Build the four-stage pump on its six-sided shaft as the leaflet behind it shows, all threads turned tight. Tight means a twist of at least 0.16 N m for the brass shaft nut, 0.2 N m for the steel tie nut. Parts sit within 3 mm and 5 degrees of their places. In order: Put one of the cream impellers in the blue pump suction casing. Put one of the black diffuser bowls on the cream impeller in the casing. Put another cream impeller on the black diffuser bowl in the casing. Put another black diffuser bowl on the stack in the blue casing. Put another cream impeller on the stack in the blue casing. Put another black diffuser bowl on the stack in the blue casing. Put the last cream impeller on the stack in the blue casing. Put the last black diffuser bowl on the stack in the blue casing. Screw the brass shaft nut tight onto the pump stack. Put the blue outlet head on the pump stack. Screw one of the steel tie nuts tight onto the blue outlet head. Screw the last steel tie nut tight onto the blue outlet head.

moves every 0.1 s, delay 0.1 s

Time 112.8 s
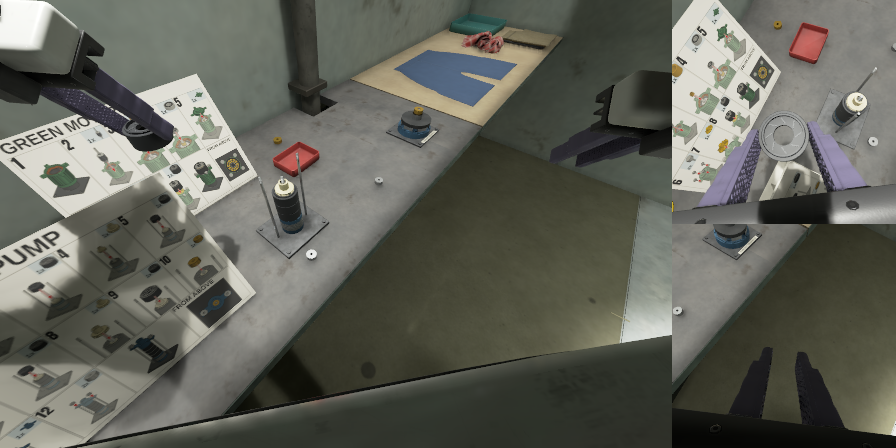C552 R593565335515582555596500473028e632531246 L425553337507586551599501485057e371532262

Re500500500 L549521519501511499500
L548521517501510500500
L546521515501510500500
L543521513501509499500
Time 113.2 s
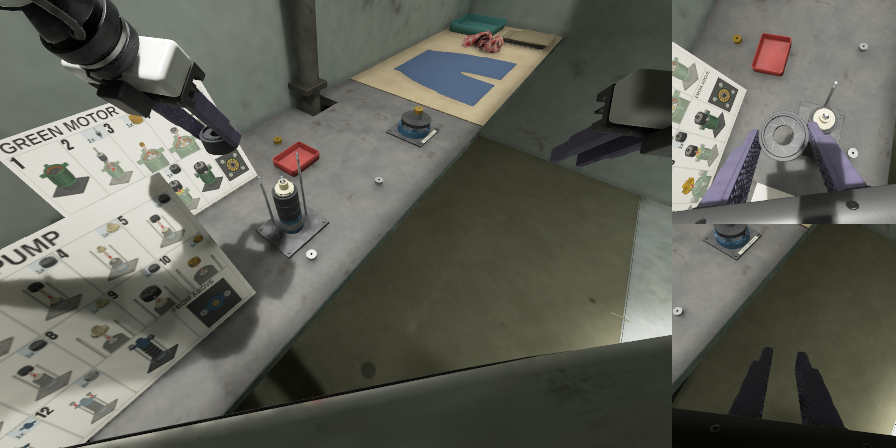C552 R593565335515582555596500473028e632531246 L449563347516586548595501468057e381534274

L533516510500507499500
L522511507500505500500
L511505504
hold
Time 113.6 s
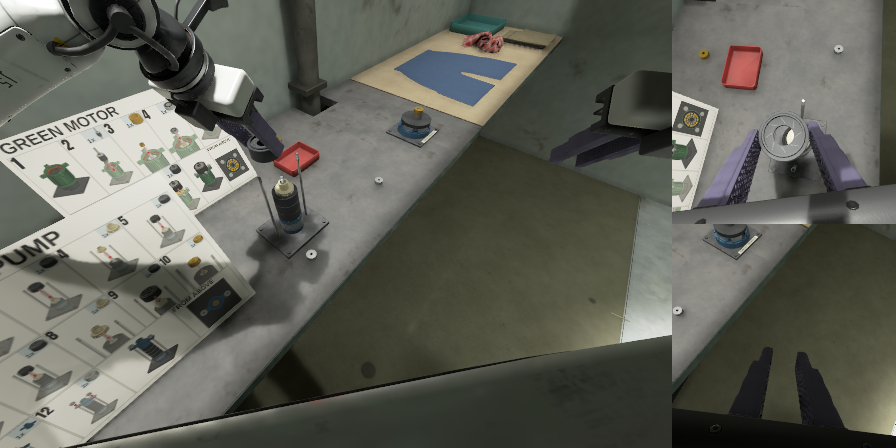C552 R593565335515582555596500473028e632531246 L464570352521586546591501457057e390537281

L500500500
hold
L501501499
L505506499
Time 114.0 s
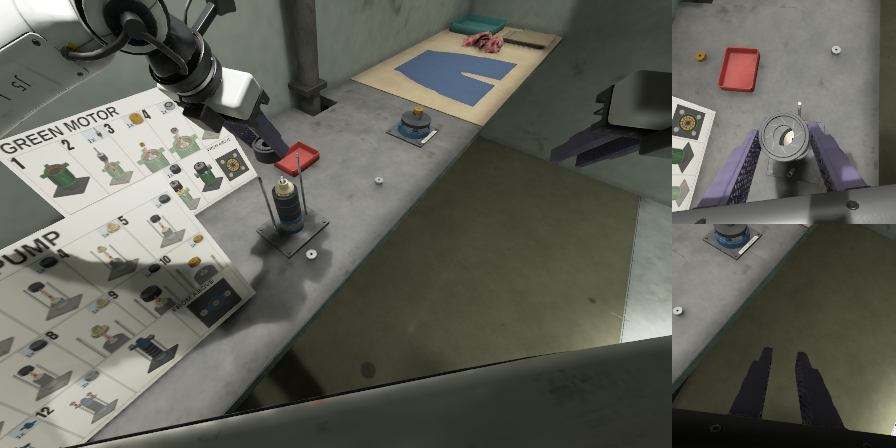C552 R593565335515582555596500473028e632531246 L465570352521586546590501457057e390537282

L509514498
L508525498501501500500
L504534499
L500534500500500499500
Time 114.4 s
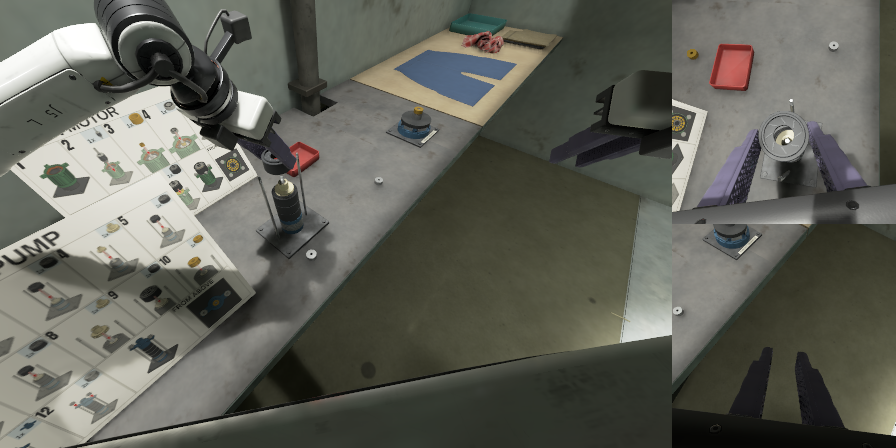C552 R593565335515582555596500473028e632531246 L468579351522586547590501456057e391540282

L500529500
L500523500
L500517500
L500512499
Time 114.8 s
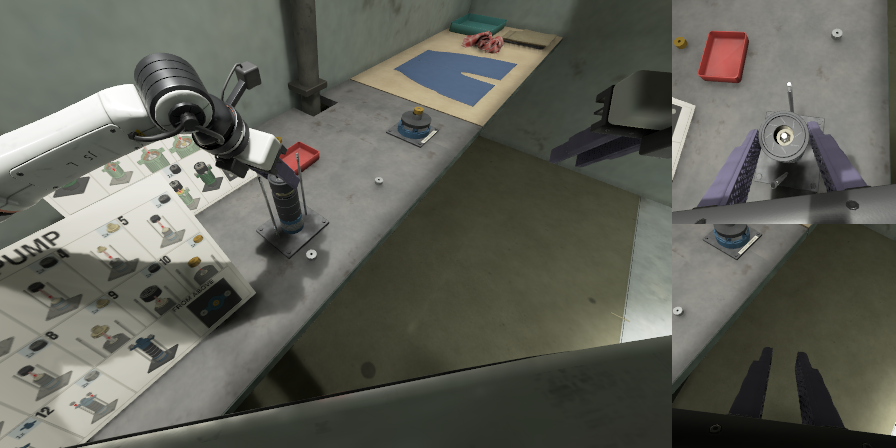C552 R593565335515582555596500473028e632531246 L468590351522586547590500457057e390547280

L500508500
L500505500
hold
hold
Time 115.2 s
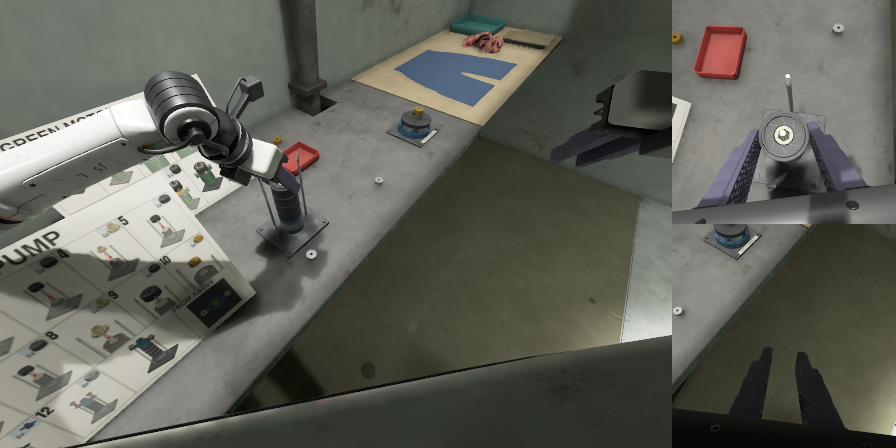C552 R593565335515582555596500473028e632531246 L468594351522586547590500457057e390549280

hold
L500499500500500500510
L500499500500500500506
hold
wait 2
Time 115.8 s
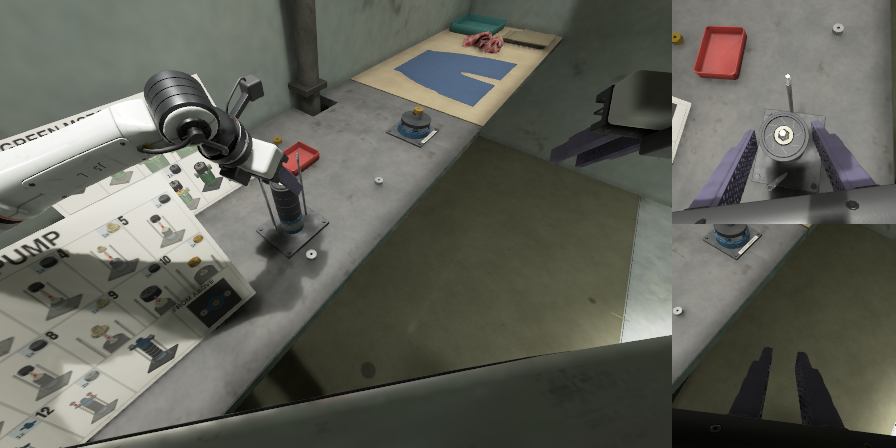C552 R593565335515582555596500473028e632531246 L468594351522586547590500457063e390549280

hold
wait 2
L498492496
L495483491500500500485
L490473484
